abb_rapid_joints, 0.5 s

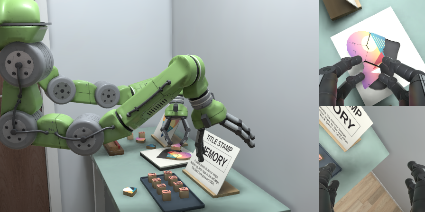R joints 17 -9 79 59 146 127 156, 588 -304 990, 48 5 -88, 74 -56 37, 126, tips 18 -74 147, 18 74 147, -18 74 147, -18 -74 147. L joints 7 36 30 37 140 148 96, 614 184 865, -15 -34 -93, -92 39 0, 35, tips 18 26 146, 18 -26 147, -18 -21 148, -18 21 148. Torso joints 652. Base. Camera 103 -1279 1337, 29 94 -21, 96 -29 -2
T_ROB_R: MoveAbsJ [17.3,-9.4,79.4,58.7,146.2,127.3,155.6], vmax, fine, tool0;
T_ROB_R: g_MoveTo 126.1;
T_ROB_R: Set_thumb [18.4,-73.8,146.7];
T_ROB_R: Set_index [18.4,73.7,146.7];
T_ROB_R: Set_middle [-18.4,73.7,146.7];
T_ROB_R: Set_ring [-18.4,-73.6,146.7];
T_ROB_L: MoveAbsJ [7.2,35.7,30.5,36.7,139.9,148.3,95.9], vmax, fine, tool0;
T_ROB_L: g_MoveTo 35.4;
T_ROB_L: Set_thumb [18.4,25.7,146.5];
T_ROB_L: Set_index [18.4,-25.7,146.8];
T_ROB_L: Set_middle [-18.4,-21.3,147.7];
T_ROB_L: Set_ring [-18.4,21.2,147.6];
Set_torso [652.5];
Set_base [0.0,0.0,0.0];

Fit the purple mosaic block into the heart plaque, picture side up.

T_ROB_L: MoveAbsJ [7.2,36.3,28.3,37.5,141.4,146.2,97.2], vmax, fine, tool0;
T_ROB_L: g_MoveTo 35.2;
T_ROB_L: Set_thumb [18.4,25.6,146.6];
T_ROB_L: Set_index [18.4,-25.7,147.1];
T_ROB_L: Set_middle [-18.4,-3.3,141.5];
T_ROB_L: Set_ring [-18.4,2.3,140.5];
Set_base [0.0,0.1,0.0];
